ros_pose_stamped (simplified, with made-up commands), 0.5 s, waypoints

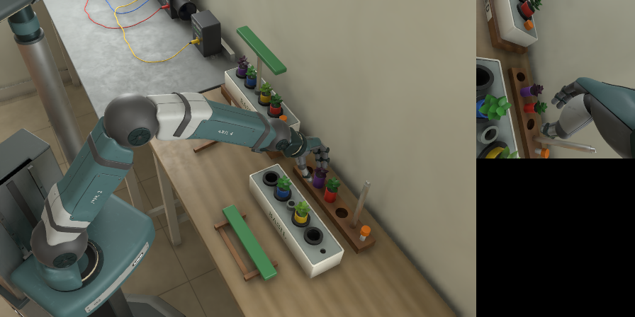R 388 561 186, 41 -1 -91, 2 100 0, 46, tips 15 17 124, 21 77 126, 4 78 126. Base. Camera 661 -203 1154, -37 54 -76, 82 57 0
pose: {position: {x: 0.3878, y: 0.5613, z: 0.1860}, orientation: {x: 0.010, y: 0.978, z: -0.001, w: 0.209}}
gripper: {position: 0.0458}
thumb: {thumb_x: 0.0151, thumb_y: 0.0167, thumb_z: 0.1245}
index: {index_x: 0.0210, index_y: 0.0772, index_z: 0.1259}
middle: {middle_x: 0.0037, middle_y: 0.0777, middle_z: 0.1257}
base: {forward: 0.0000, left: 0.0000, turn_left: 0.000}

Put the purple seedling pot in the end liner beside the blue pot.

pose: {position: {x: 0.3713, y: 0.6423, z: 0.1404}, orientation: {x: -0.034, y: 0.976, z: 0.009, w: 0.215}}
gripper: {position: 0.0497}
thumb: {thumb_x: 0.0151, thumb_y: 0.0142, thumb_z: 0.1245}
index: {index_x: 0.0209, index_y: 0.0783, index_z: 0.1259}
middle: {middle_x: 0.0037, middle_y: 0.0783, middle_z: 0.1257}
base: {forward: 0.0000, left: 0.0000, turn_left: 0.001}
